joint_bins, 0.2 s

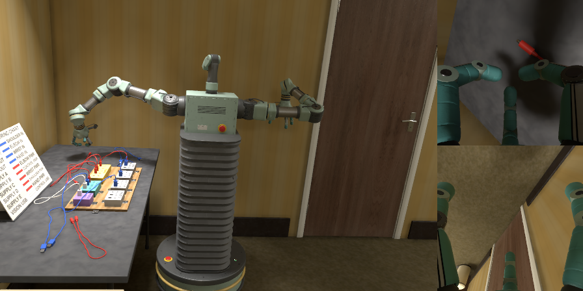R joints 97 100 -68 128 -133 149 150, 232 -473 274, 0 0 -100, 100 0 0, 142, tips 0 -82 147, 71 41 147, -71 41 147. L joints 116 57 120 73 -74 -76 -49, 271 750 74, 51 0 -86, -43 -87 -26, 24, tips 0 21 133, 17 -10 132, -18 -10 132. Torso joints 312. Base. Camera -1876 145 719, 96 -10 -27, -9 -99 7

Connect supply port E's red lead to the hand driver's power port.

128 128 128 128 128 128 128 255 128 128 128 128 128 128 128 128 128 127 129 130 127 128 129 127 43 128 128 128 128 128 128 128 128 128 128 128 128 128
